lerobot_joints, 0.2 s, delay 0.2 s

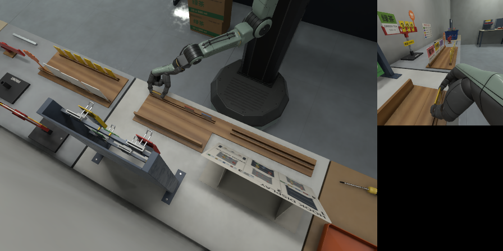R joints 28 1 98 -20 -49 78, 590 -298 45, 65 2 -76, 5 -100 2, 27, tips 20 24 149, 20 87 150, 8 52 82, -13 49 73. Torso joints 608. Base. Camera 972 217 997, -30 -28 -91, -53 85 -8
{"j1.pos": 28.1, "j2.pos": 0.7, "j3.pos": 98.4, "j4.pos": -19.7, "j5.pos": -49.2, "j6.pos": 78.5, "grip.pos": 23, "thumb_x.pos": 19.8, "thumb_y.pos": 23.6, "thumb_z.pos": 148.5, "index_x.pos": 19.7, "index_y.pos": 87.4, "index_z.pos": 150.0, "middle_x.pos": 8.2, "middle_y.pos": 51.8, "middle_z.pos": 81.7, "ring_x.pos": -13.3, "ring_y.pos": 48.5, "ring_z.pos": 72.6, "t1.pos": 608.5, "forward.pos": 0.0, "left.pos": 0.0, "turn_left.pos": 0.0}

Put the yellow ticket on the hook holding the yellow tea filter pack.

{"j1.pos": 27.8, "j2.pos": 1.7, "j3.pos": 102.8, "j4.pos": -18.6, "j5.pos": -54.3, "j6.pos": 76.5, "grip.pos": 11, "thumb_x.pos": 20.7, "thumb_y.pos": 36.4, "thumb_z.pos": 146.6, "index_x.pos": 21.3, "index_y.pos": 74.8, "index_z.pos": 148.0, "middle_x.pos": 8.2, "middle_y.pos": 51.9, "middle_z.pos": 77.4, "ring_x.pos": -13.3, "ring_y.pos": 50.1, "ring_z.pos": 68.6, "t1.pos": 608.5, "forward.pos": 0.1, "left.pos": 0.0, "turn_left.pos": 0.0}
